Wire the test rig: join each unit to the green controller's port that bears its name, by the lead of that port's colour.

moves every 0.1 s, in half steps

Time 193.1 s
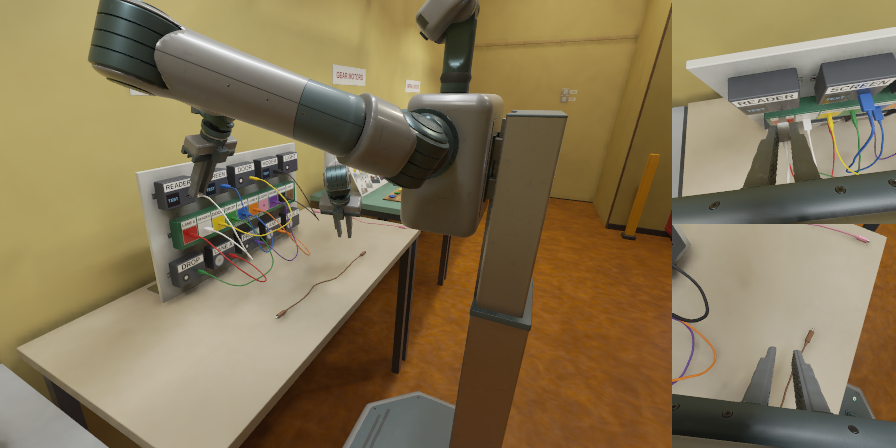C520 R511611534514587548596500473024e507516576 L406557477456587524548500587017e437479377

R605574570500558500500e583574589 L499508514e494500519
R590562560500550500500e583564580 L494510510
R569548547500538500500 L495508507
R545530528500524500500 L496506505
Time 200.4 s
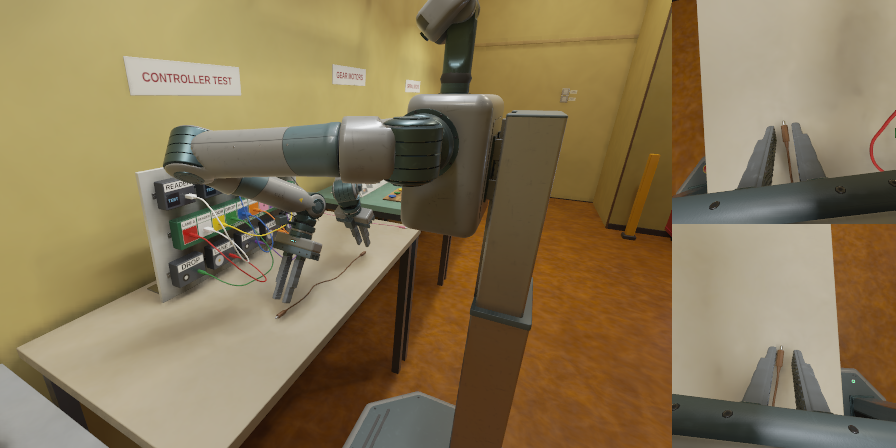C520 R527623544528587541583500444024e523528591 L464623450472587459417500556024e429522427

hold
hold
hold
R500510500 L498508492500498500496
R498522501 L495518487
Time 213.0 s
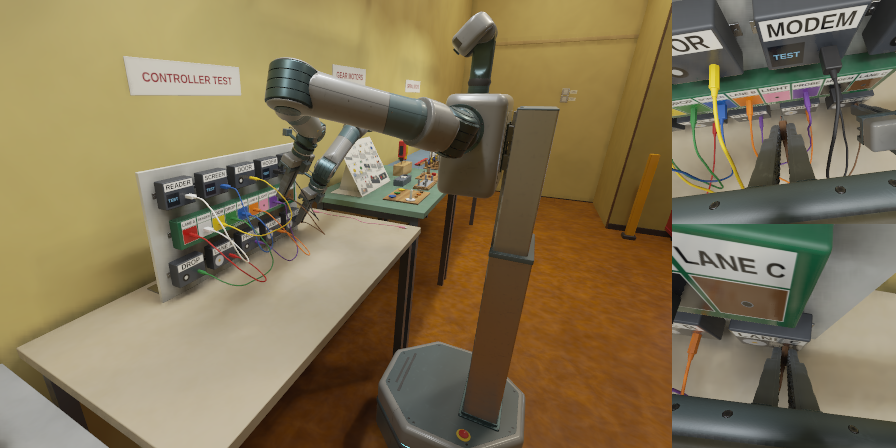C520 R462618593457587524548500588010e537515633 L452577544456587525548499588010e477490448

R508496498
R508496498
hold
hold
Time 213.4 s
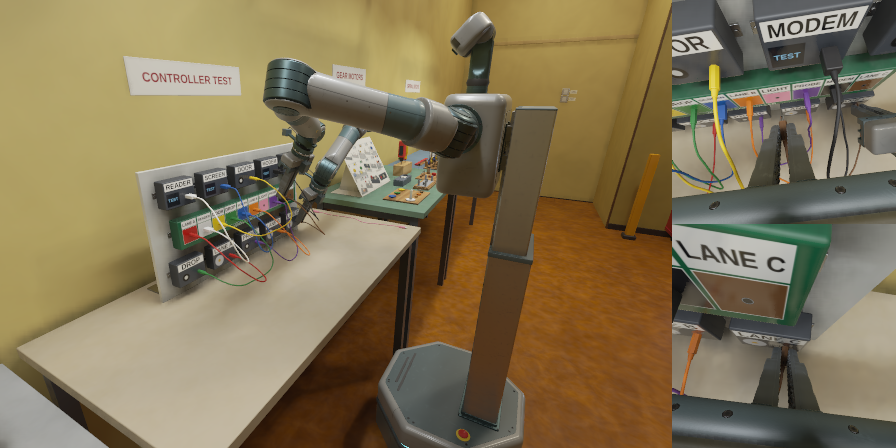C520 R462618593456586524548500588010e537515633 L452577544456587525548499588010e477490448

hold
R504496500
R504496500500500500500
hold
hold
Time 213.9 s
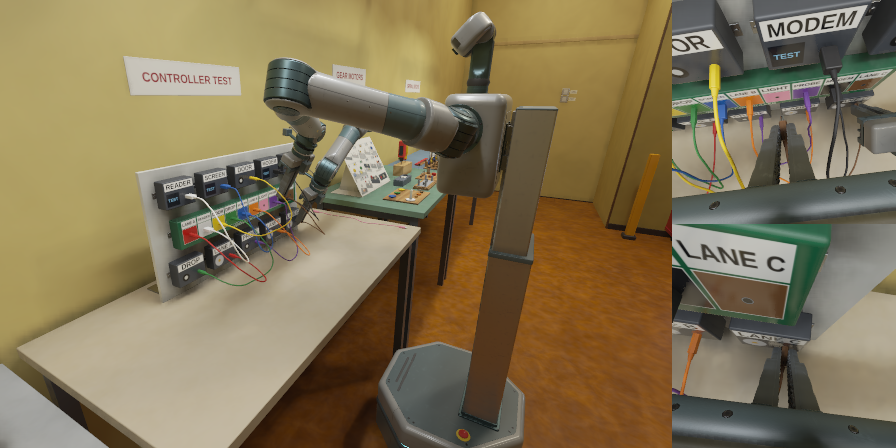C520 R462618593456586524548500588010e538515633 L452577544456587525548499588010e477490448

R504496500500500500514
hold
hold
hold
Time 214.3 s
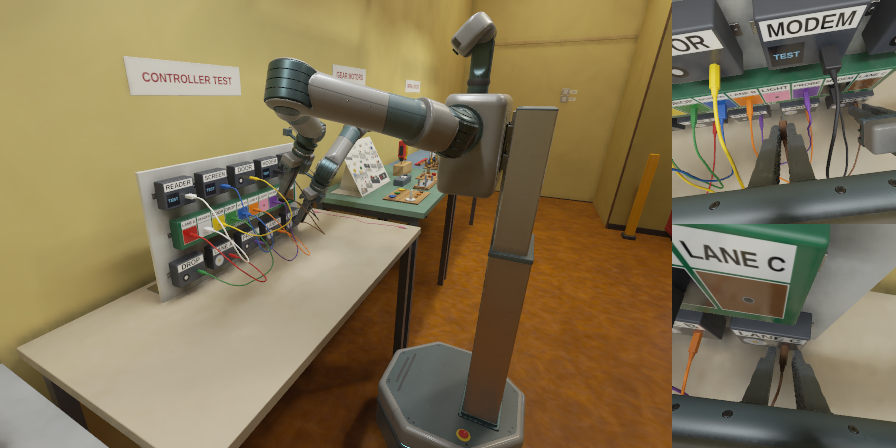C520 R462618593456586524548500588024e538515633 L453577544456587525548499588010e477490448

hold
R511494499 L504492503
R520486496 L508480502
R534466491 L513462507
R546450488 L518444508
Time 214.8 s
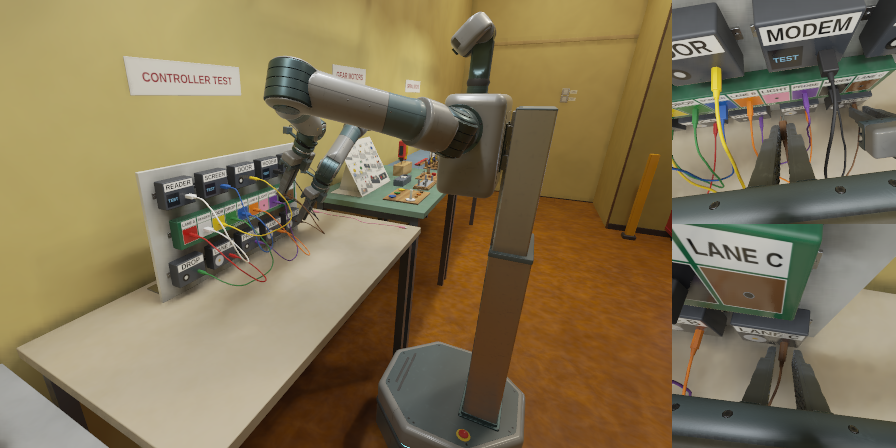C520 R465616592456586524548500588024e538513634 L453575544456587525548499588010e478488448

R559434484499500498500 L525430512
R567424484 L528424514
R570424494 L531422524e511450524
R567430509 L535422535
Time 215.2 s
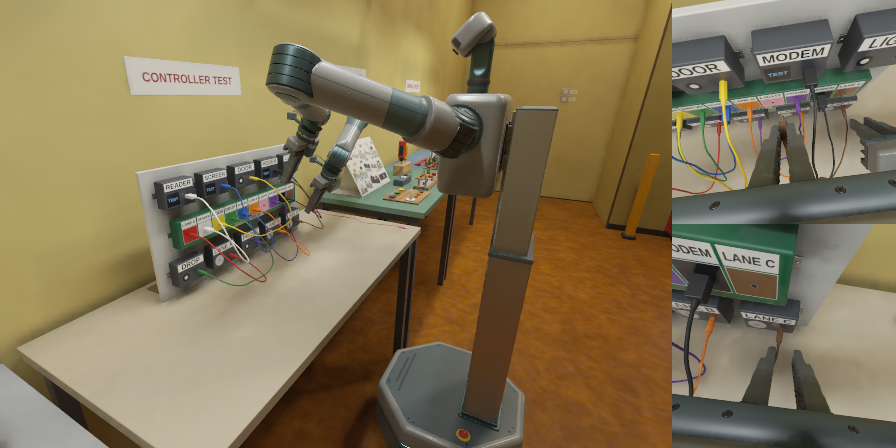C520 R475604590456586524548500588024e541504638 L457563547456586525548499588010e479482449

R554452541 L537432555
R540478578 L538446573
R521506609 L531472586498500501500
R508526628e558510580 L525498591e488482602
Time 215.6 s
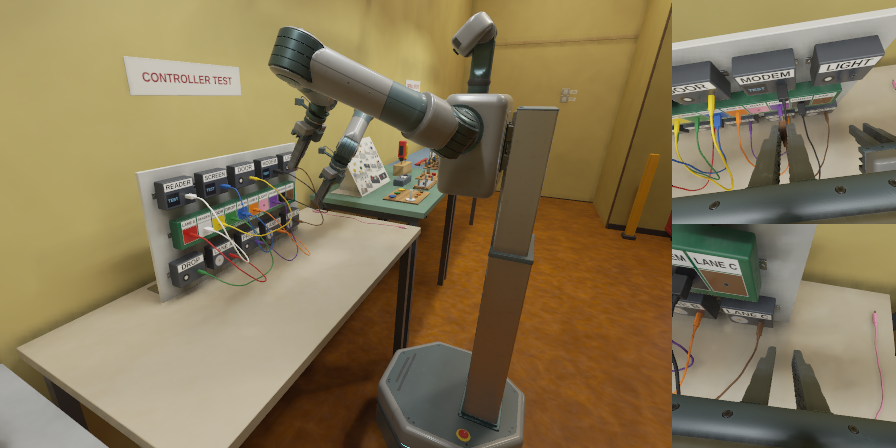C520 R482599600456587524548500588024e548499648 L463554557456587524548500588010e479474460

R499538635e557520576 L519524590e485496602
R495542637500502500500e557524571 L516544583
R492544636e557528567 L512562571
R491546635 L509576563
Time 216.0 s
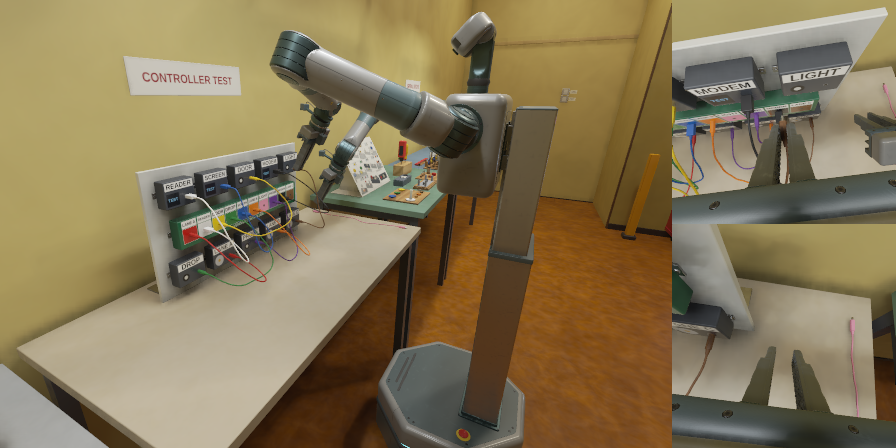C520 R481606623456587524548500588024e558502660 L465560572456587523548501588010e477474477

R491546637e559552561 L508586553
R491546637500500500500e559560559 L505592543
R492546639 L502590533
R491544637 L499584523
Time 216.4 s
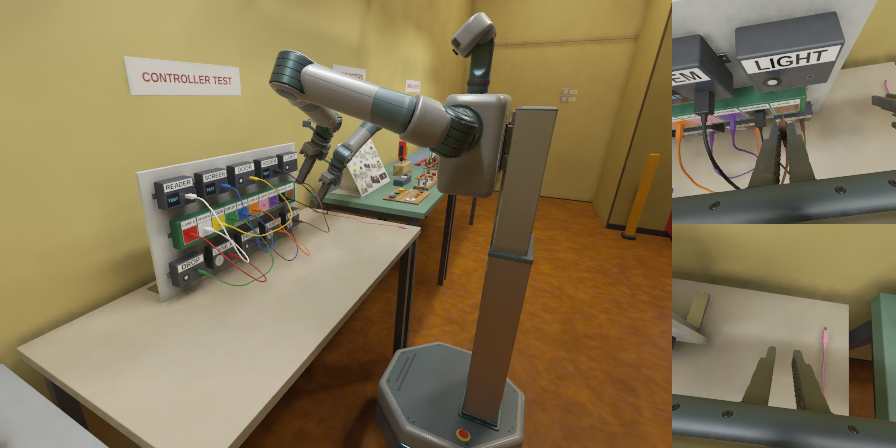C520 R479615646457587524548500588024e568510670 L466575580456587524548500588010e474483488

R491542630e542552534 L493572517
R493540620e537554526 L490558510
R493530595e528544519 L488540507
R496520568e514530508 L489526506
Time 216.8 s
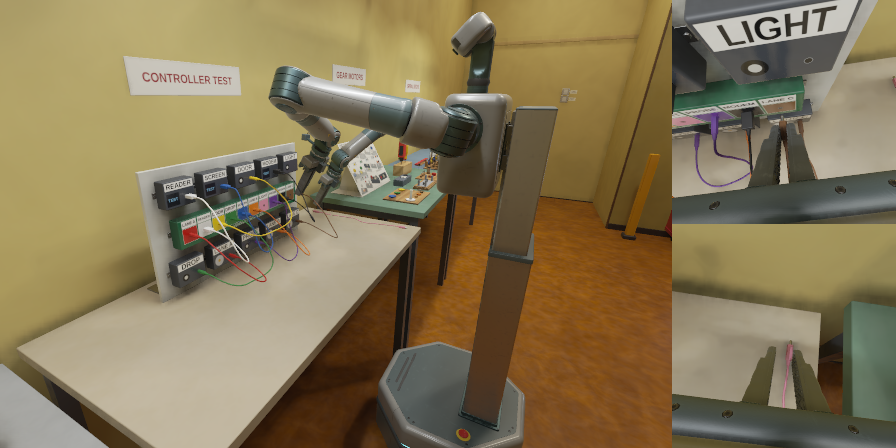C520 R478622667457587524548500588024e575518675 L464586583456587524548500588010e472491493

R498510538e500516500
Re496506497
hold
R502500499
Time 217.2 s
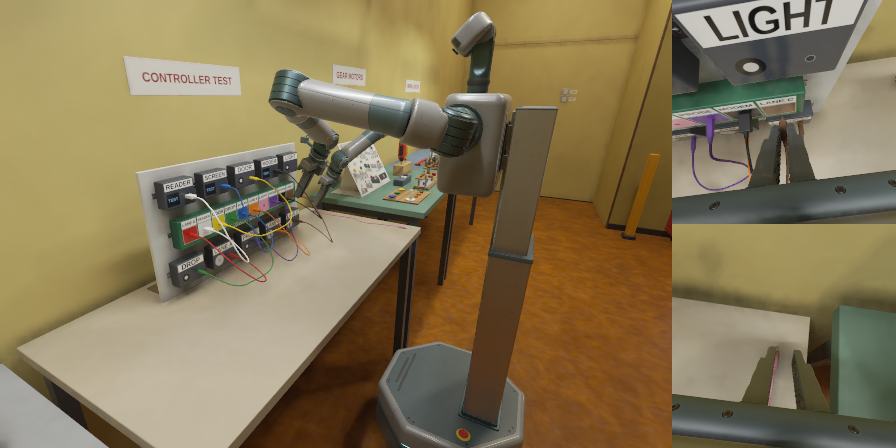C520 R477623672457587524548500588024e576519676 L463588583456587524548500588010e472492493

R502498499
hold
hold
hold
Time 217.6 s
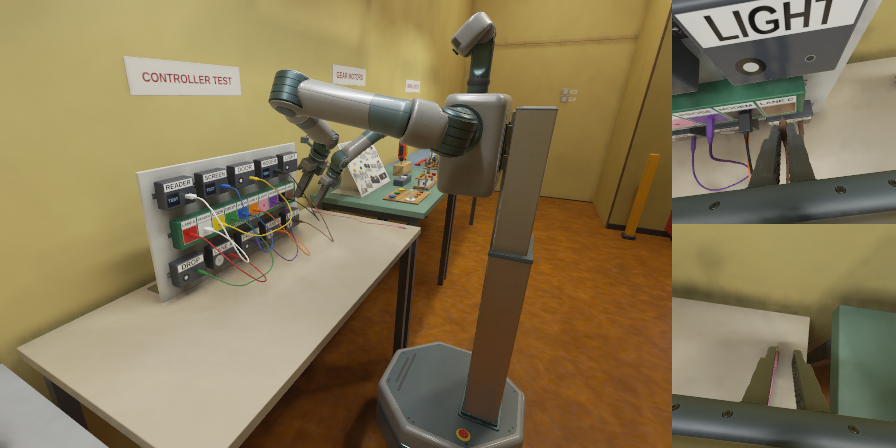C520 R477624673457587524548500588024e576519676 L463588583456587524548500588010e472492493

R500496496 L500498496
R499496494
L500498496
hold
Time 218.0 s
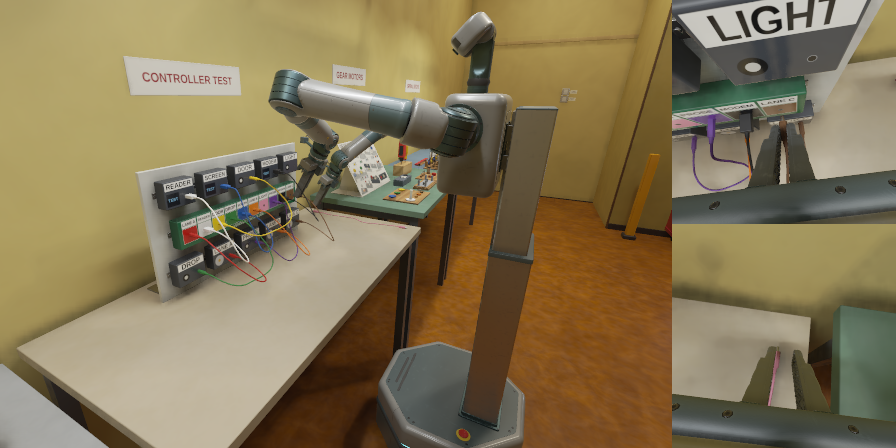C520 R477623672457587524548500588024e576519676 L463588583456587524548500588010e472492493

hold
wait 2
L497498499
L496498500
L492498502
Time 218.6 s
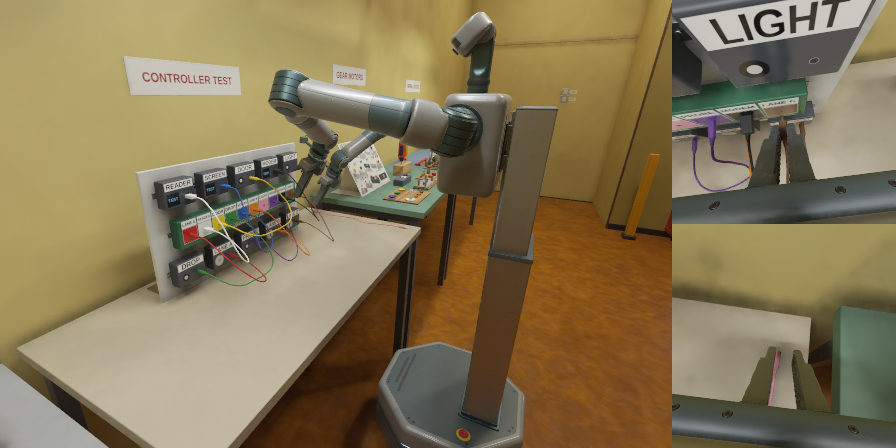C520 R477623672457587524548500588024e576519676 L462588583456587524548500588010e472492493

L491498505
L491498505
L489498506
L488498507
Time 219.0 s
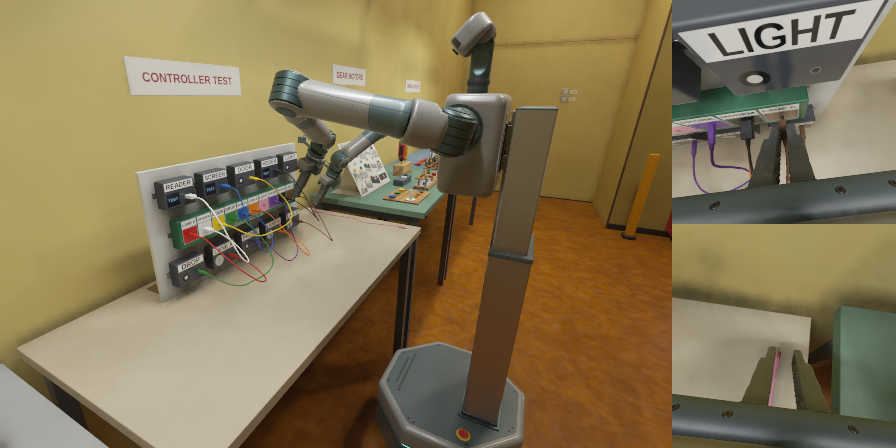C520 R477623672457587524548500588024e576519676 L460588584456587524548500588010e472493493

L484498509500500500500
L477498512
L471498514
L467498515
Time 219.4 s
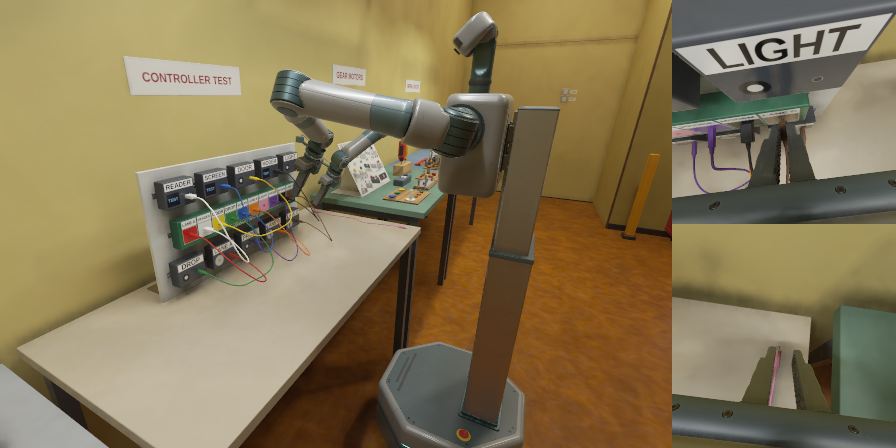C520 R477623672456587524548500588024e576519676 L459588585458588523548500588010e472493494

L466498516
hold
hold
L483498507
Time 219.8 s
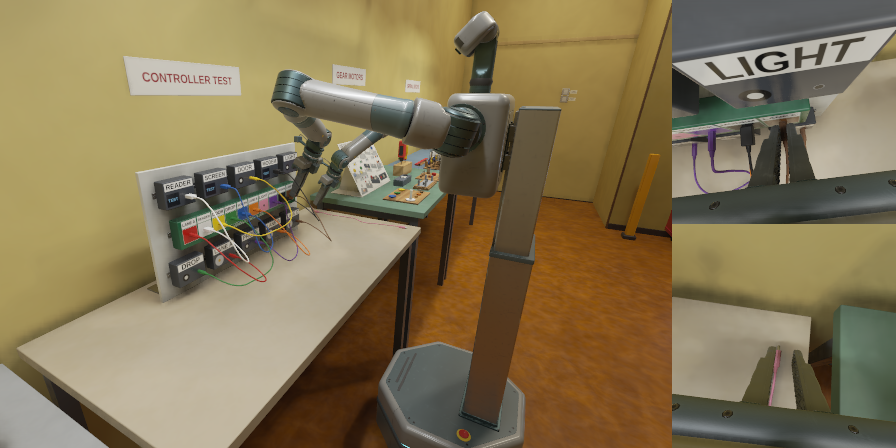C520 R477623672456587524548500588024e575519675 L458588585459589522548501588010e472493495

L494498501
L499498498
L504498495
L505498497
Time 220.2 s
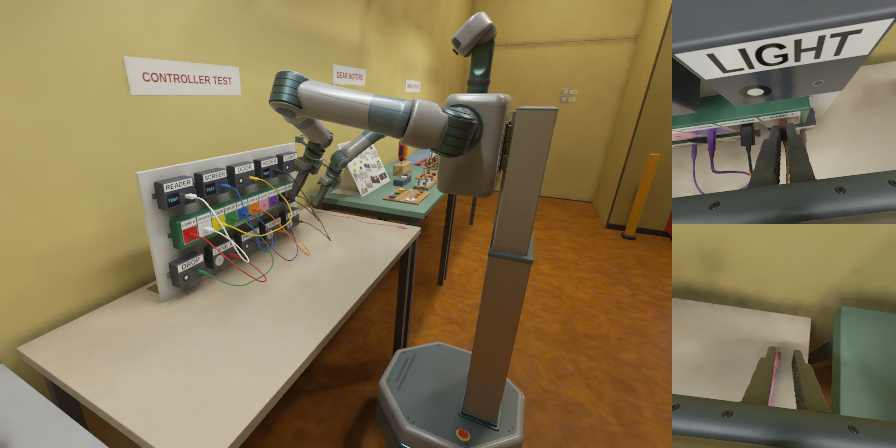C520 R477624672457587524548500587024e575519676 L458588585457587523548500588010e472493494

hold
hold
L505498497500500500514
hold
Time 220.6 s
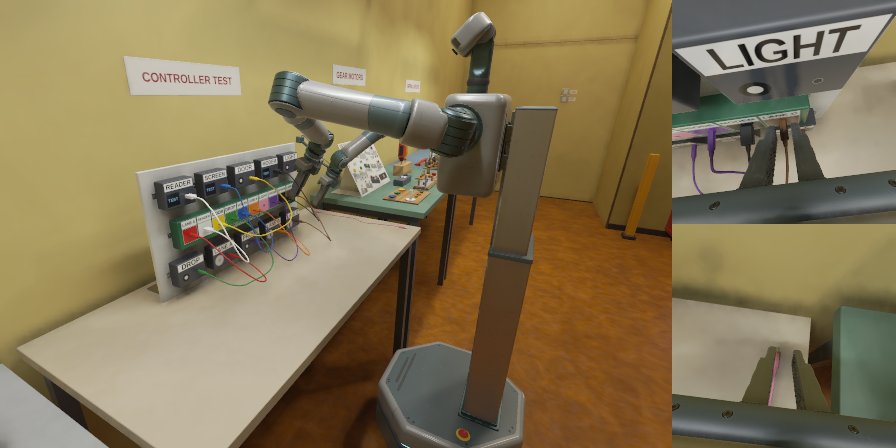C520 R477623672457587524548500588024e576519676 L459588585456587524548500588024e472493494

hold
hold
L501496497
L506490494e502492499
L516480491e504484498
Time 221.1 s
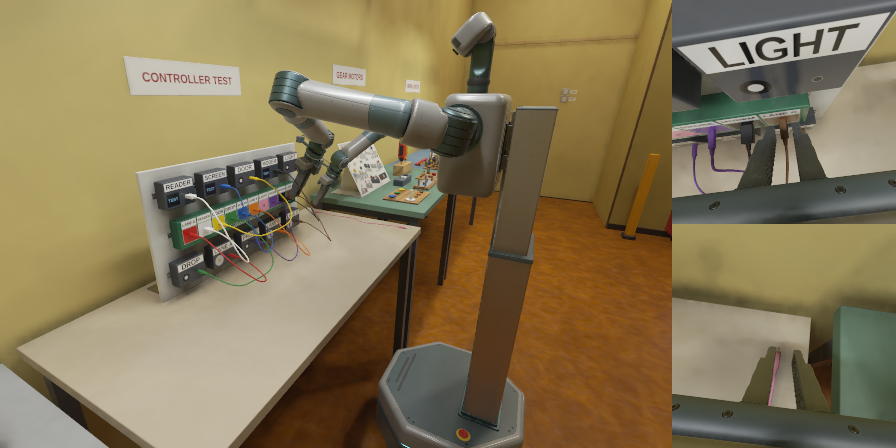C520 R477623672457587524548500588024e576519676 L459588585456587524548500588024e472493493

L533462482500494500500e506470494
L552446474500488500500e510464501
L571442471500472500500e513458520
L586446474500458500500e520458549
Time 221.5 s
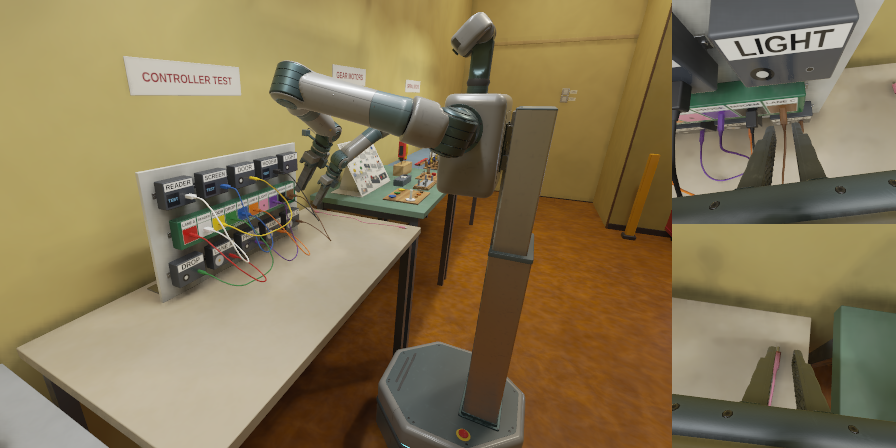C520 R477623672457587524548500588024e576519676 L466580581455587521542500591024e473487493

L594466480500444500500e524468581
L598486487500436500500
L598506496500432500500
L597520502500430500500
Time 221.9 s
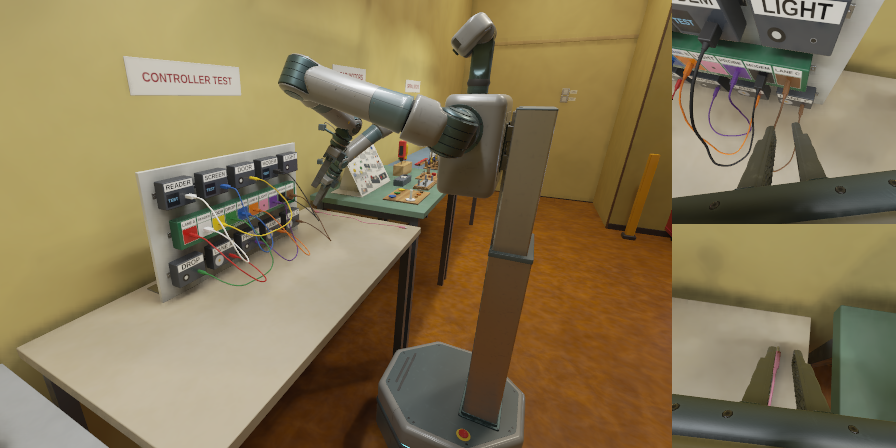C520 R477623672457587524548500588024e576519676 L482577579450587505509499600024e478482508

L596528505500430500500
L595534507500430500500
L593536508500430500500
L592538509500432500500
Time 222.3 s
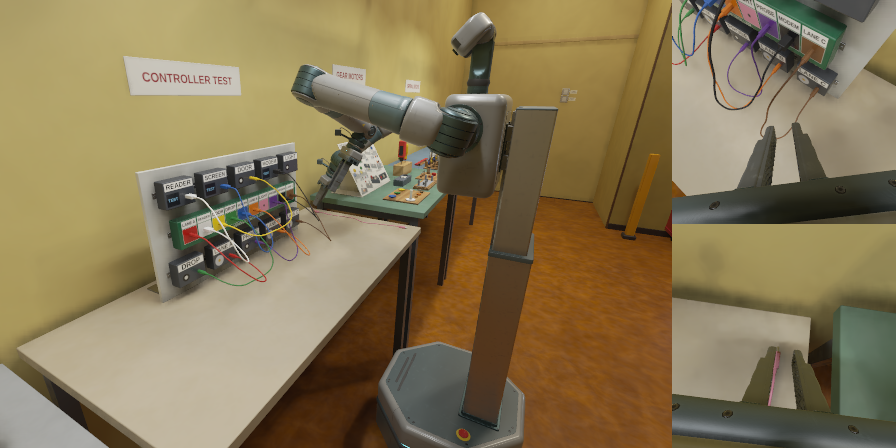C520 R477623672457587524548500588024e576519676 L498582580453587484468500595024e484488529

L591540512500432500500e541546592
L589540513500432500500
L590542515500430500500
L590542515502430499500
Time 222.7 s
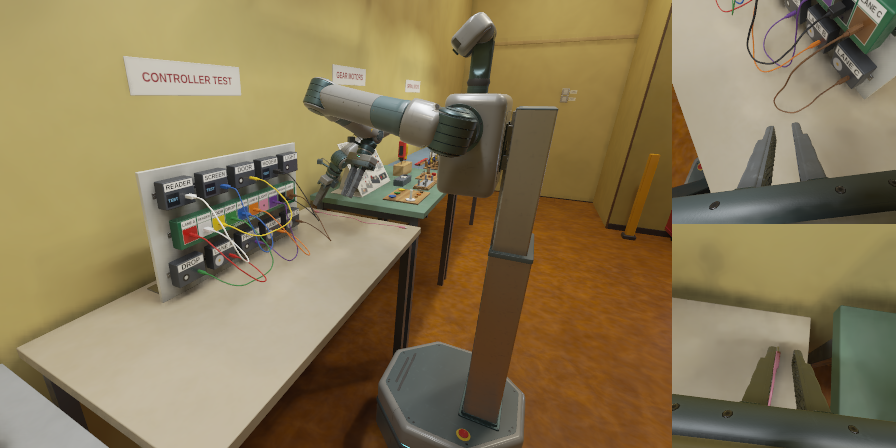C520 R477623672457587524548500588024e576519676 L513589583463587467433500574024e491496544

L589542517502430499500
L588540520502432499500
L589540522500432500500
L590542524500432500500
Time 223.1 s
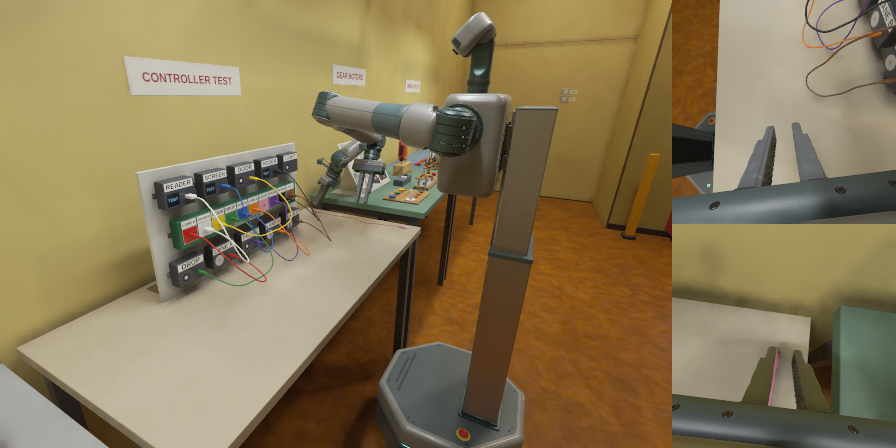C520 R477623672457587524548500588024e576519676 L528597586479587455409500541024e497505553

L590542526502432499500
L587542530502432499500
L586542533502430499500
L586542537502430499500
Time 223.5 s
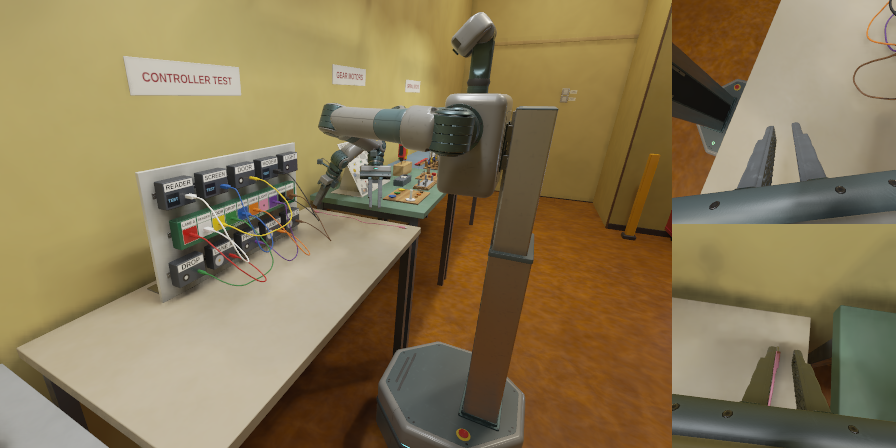C520 R477623672457587524548500588024e576519676 L543604592499587450400500502024e501515558

L586540540500430500500
L585540543500432500500
L584542545502432499500
L581542549502432499500
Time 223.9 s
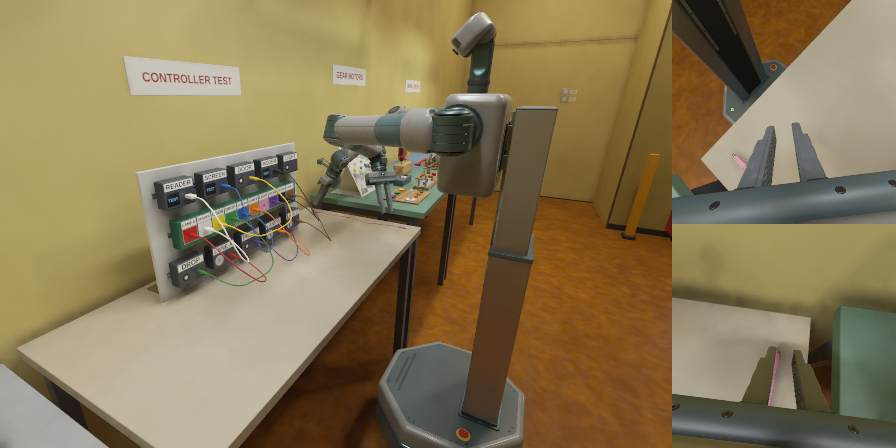C520 R477623672457587524548500588024e576519676 L556610598516587453406500467024e505523561

L579542553502430499500
L576540556502432499500
L572538556502434499500
L565536556502438499500
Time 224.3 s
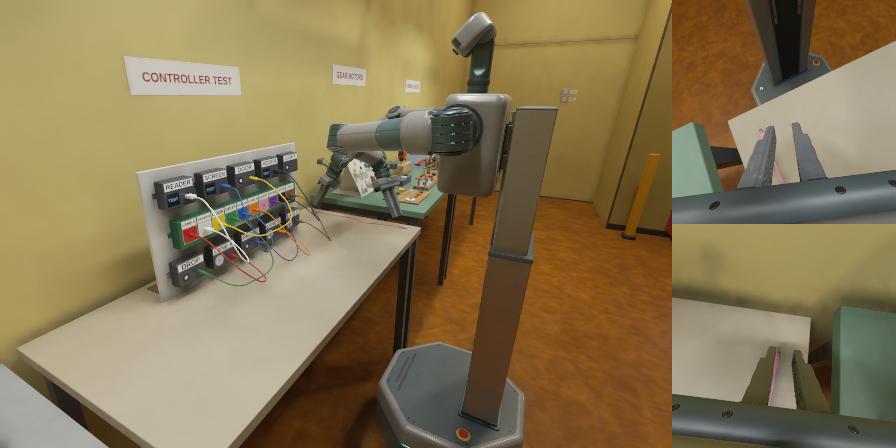C520 R477623672457587524548500588024e576519676 L571619609536587465430500429024e508530562

L550528546501448502500
L536520533501462502500
L519510519
L510504506502490499500
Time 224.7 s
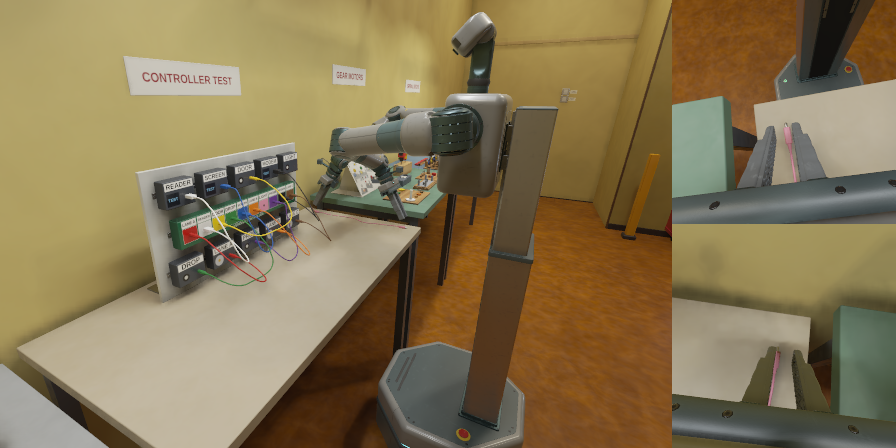C520 R477623672457587524548500588024e576519676 L578623615543587475450500414024e510534563

hold
hold
hold
hold
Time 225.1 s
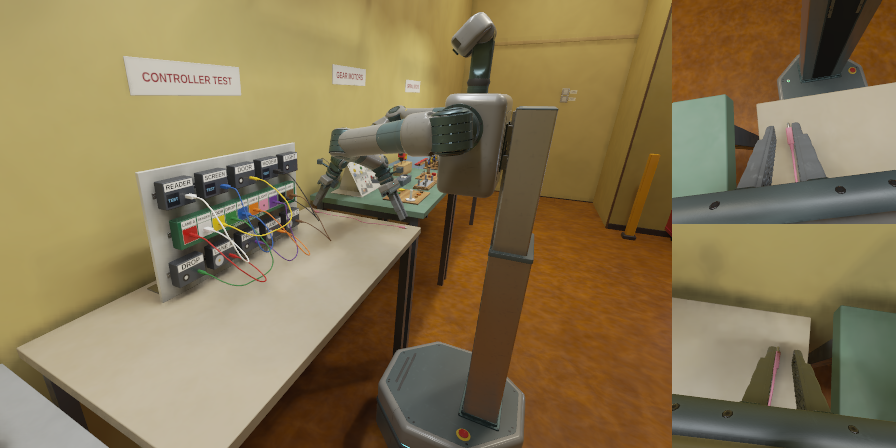C520 R477623672457587524548500588024e576519676 L578623616544587476451500413024e509534563

R502504495 L500506496
R500514491500498500500 L496514493
R497526486 L493528492
R496536484500496500500 L492538490
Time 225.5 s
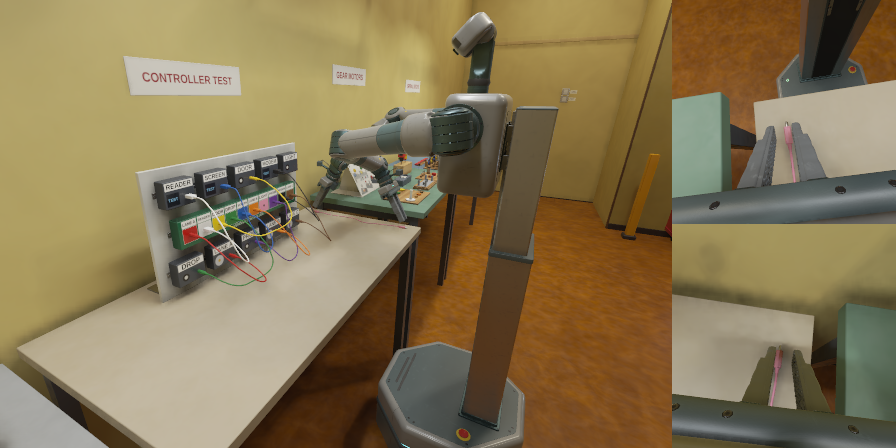C520 R477626671456587523548500588024e575521675 L578625615544587476451500413024e509536562

R499540485 L493540492
R500536491 L496536493
R501526493 L500526496
R502514495 L501518497
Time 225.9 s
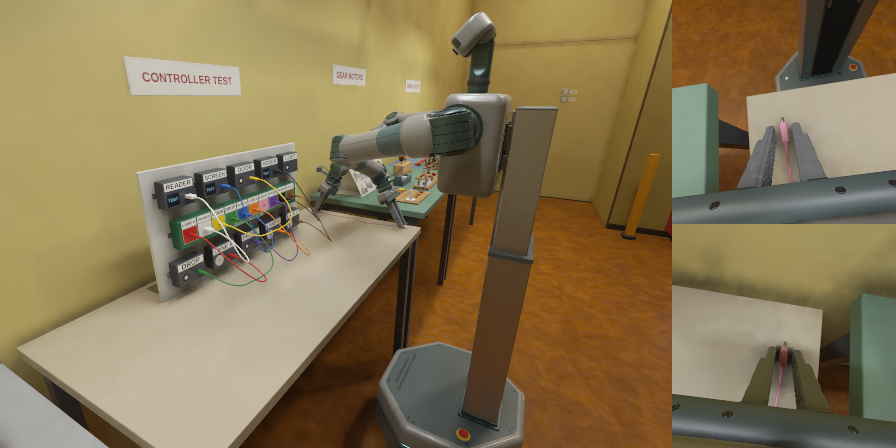C520 R476633670456587523547500588024e573525674 L577632614544587476451500413024e510540562

hold
R501502497
R501500497
L501498497
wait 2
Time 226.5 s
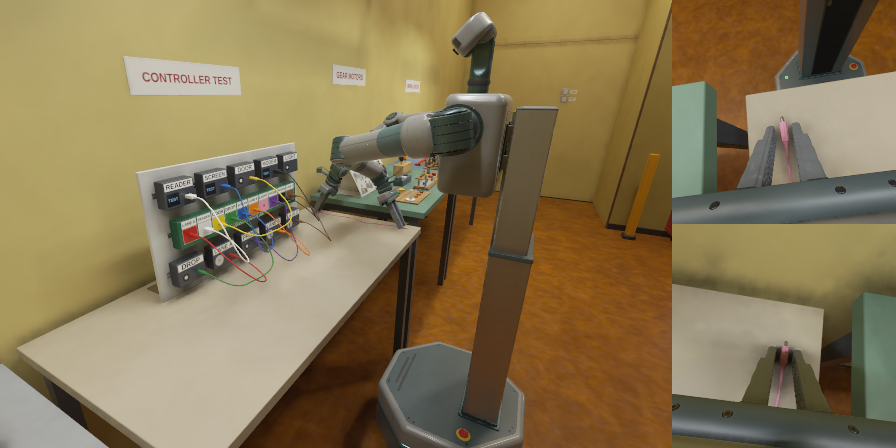C520 R476633670456587523547500588024e573526673 L577633614543587476451500413024e510541562

R501498497500498500476 L501498497500500500476
hold
R501498497
hold
R502494499 L501494497
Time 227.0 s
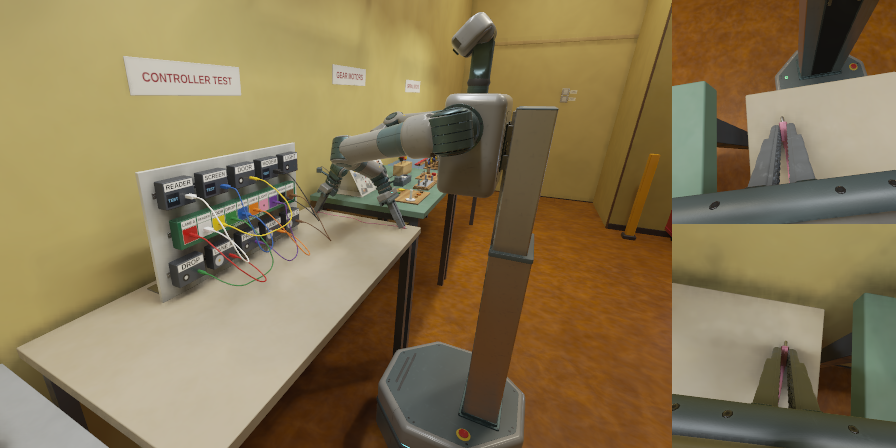C520 R476633670456587522546500589010e573526674 L577633614544587476451500413010e510541562

R502486499 L498486496500502500500
R504464498 L492468490500508500500
R507436496 L480448479500518500500
R511412494 L465430465500534500500
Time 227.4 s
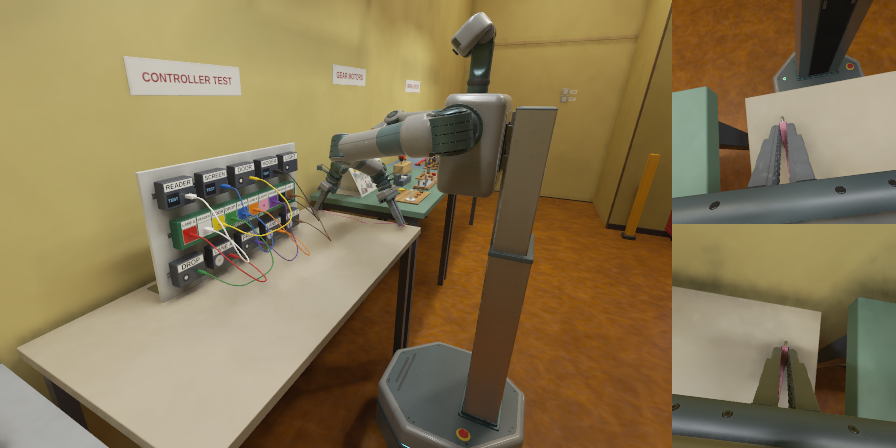C520 R476628670456587522546500589010e575523675 L575629613543587474447500415010e509538562

R514394492 L448416446500550500500
R517390489500502500500e521432514 L436410433498560501500
R517392481e522430511 L428408423498566501500
R518400474e517438507 L424412419497570499500
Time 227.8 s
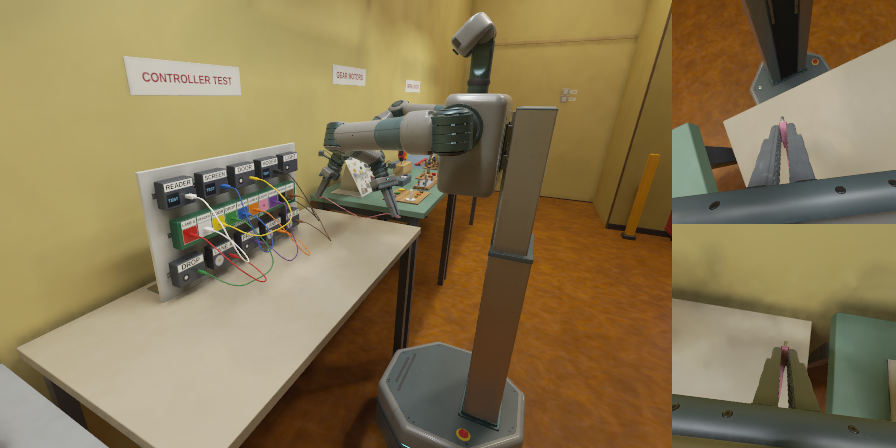C520 R479611668456587523546500589010e579511678 L565615604532587463423500436010e504527560

R517406468e513442502 L422418415497572499500
R516412462 L422424411497572499500
R514416458 L421428409498570501500
R512422450 L420432407498570501500e464432458
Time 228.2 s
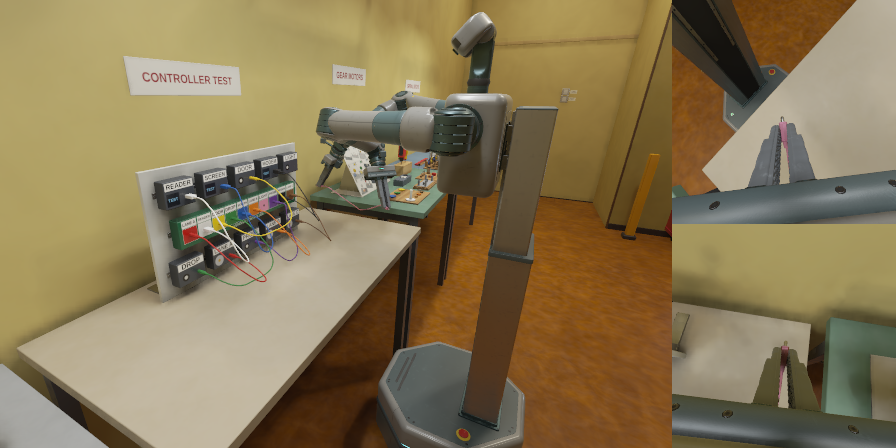C520 R481596663456587523547501588010e582501678 L552602590514587453404500472010e498515554

R511426446 L419434405498572501500e463434454
R510430440 L416438405498572501500e461436446
R509434433 L414444406498570501500e459440438
R508438427 L412448407498570501500e462442434
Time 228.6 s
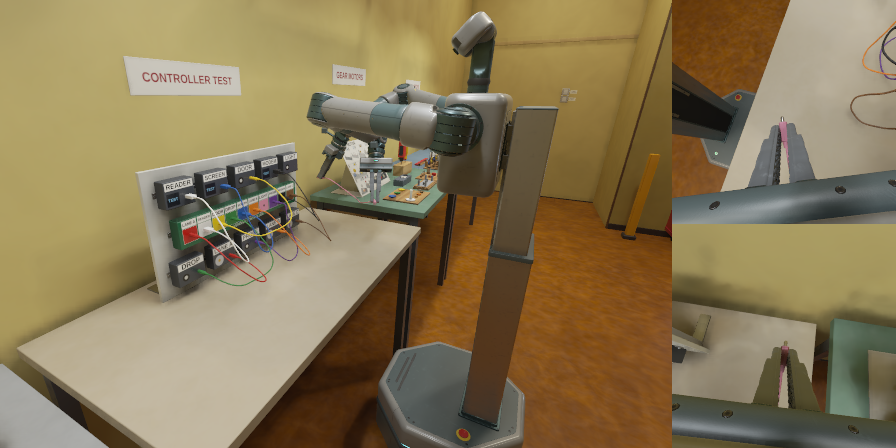C520 R483584653456587523547500588010e582494677 L537591574493587451401500514010e491504545

R505442422502500499500 L411450407498570501500
R503446418 L410454410498570501500
R500448413 L406456412498570501500
R499450410 L404460416498570501500
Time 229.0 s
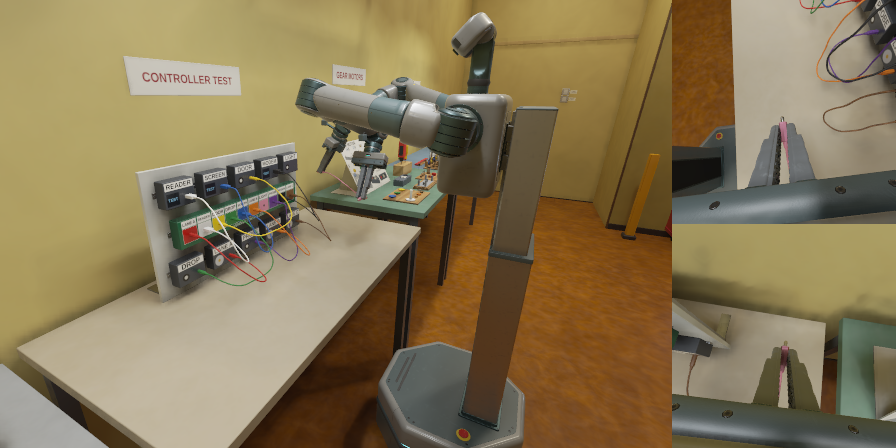C520 R483575640456587523547500588010e577487672 L522584559474587458415500553010e484494531

R497454406e455466456 L401462419498570501500
R495456403e453464451 L398466426498570501500
R493458399500502500500e450466445 L396470431498570501500
R490460398e447470440 L394472439498570501500
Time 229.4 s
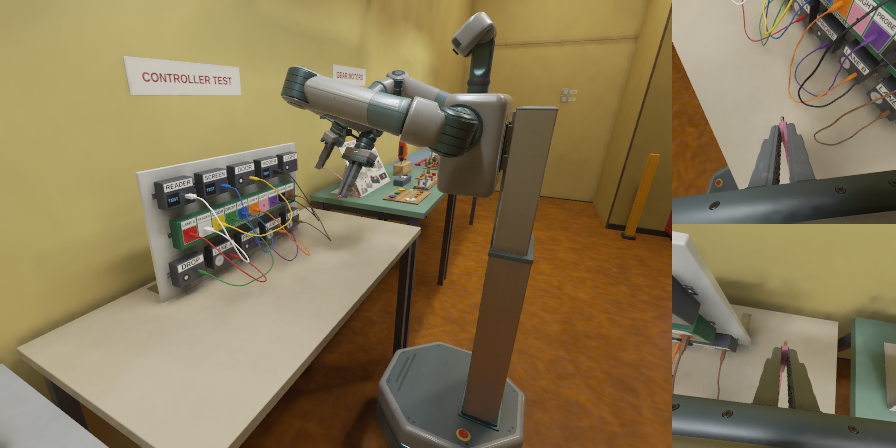C520 R482567624456587524547500588010e570481664 L504578547459587472444500583010e476488510

R487462400e445476437 L389476447500570500500
R483464402e447476436 L386480458500570500500
R481468403 L382484467500570500500
R479470407 L378488480499572503500e505508322
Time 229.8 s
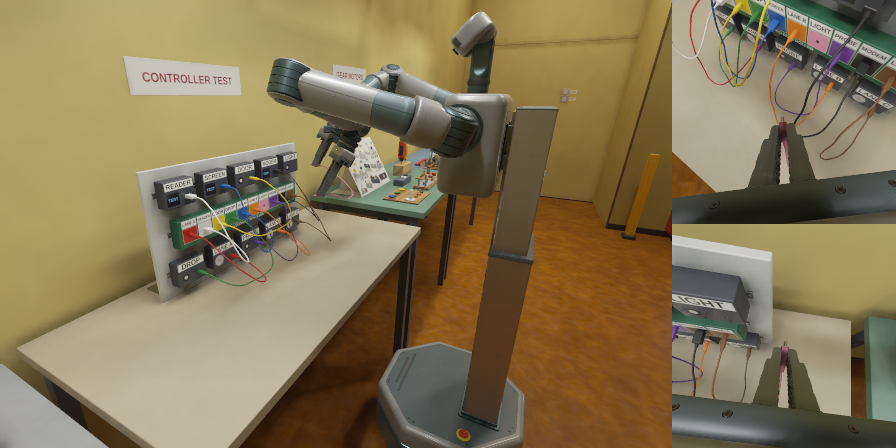C520 R479561608456587524548500588010e561476653 L484575539452587491482500598010e473486480

R477472412 L371494493499572503500e515518335
R473474421499500503500 L368504508499572503500e518526358
R470480432 L368516522501570502500e517534386
R468488449 L377532533501562502500
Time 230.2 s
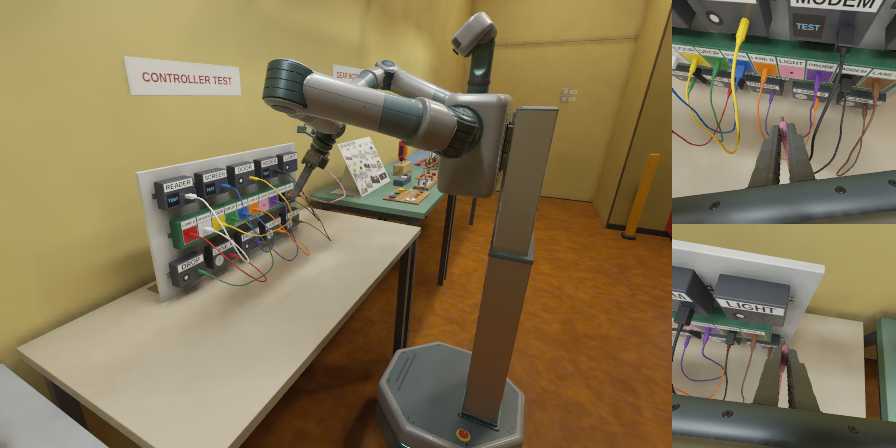C520 R474557594456586524548500588010e553474642 L462575540452587511523500597010e475490455

R468498467 L390546540501552502500
R473506483 L412552539501538502500
R478512498 L434550534501524502500
R484514504 L460540527
